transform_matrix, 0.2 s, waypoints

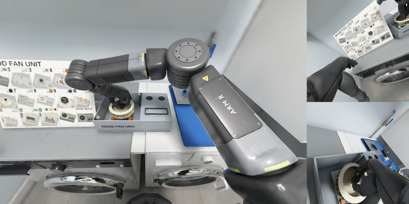R 531 -18 90, 0 0 -100, 34 -94 0, 19, tips 14 29 124, 24 64 125, 6 63 125, -10 42 56, -22 42 51. L 332 423 203, 0 0 -100, -100 9 0, 96, tips 15 12 123, 21 -106 124, 4 -106 125, -13 -107 122, -28 -104 102. Base. Head -20 35. Camera 143 -26 444, 69 -28 -67, -34 -94 5
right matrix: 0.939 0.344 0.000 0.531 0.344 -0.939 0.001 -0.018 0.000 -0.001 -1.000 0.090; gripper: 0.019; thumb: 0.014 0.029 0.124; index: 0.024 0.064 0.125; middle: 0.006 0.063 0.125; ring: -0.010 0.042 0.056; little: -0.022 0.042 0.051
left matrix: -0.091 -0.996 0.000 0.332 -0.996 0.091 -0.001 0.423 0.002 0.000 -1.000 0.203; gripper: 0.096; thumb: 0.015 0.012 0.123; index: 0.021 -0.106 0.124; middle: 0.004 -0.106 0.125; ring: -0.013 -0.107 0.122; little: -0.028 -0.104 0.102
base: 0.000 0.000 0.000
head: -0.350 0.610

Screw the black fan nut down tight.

right matrix: 0.621 0.784 -0.001 0.531 0.784 -0.621 -0.002 -0.020 -0.002 0.001 -1.000 0.091; gripper: 0.025; thumb: 0.014 0.027 0.124; index: 0.025 0.067 0.126; middle: 0.006 0.066 0.125; little: -0.021 0.041 0.052
left matrix: -0.084 -0.996 0.004 0.331 -0.996 0.084 -0.005 0.422 0.004 -0.004 -1.000 0.204
head: -0.341 0.611
